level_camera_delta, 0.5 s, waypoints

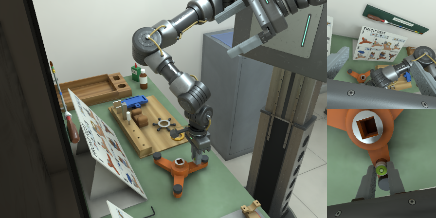R 106 786 833, 0 100 0, -39 0 92, 20. L 141 252 678, -82 56 10, -12 -34 93, 110. Base. Camera 843, -1 56 83, 100 2 0

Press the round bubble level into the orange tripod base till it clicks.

R499513501500500500490 L499500501 B499500500
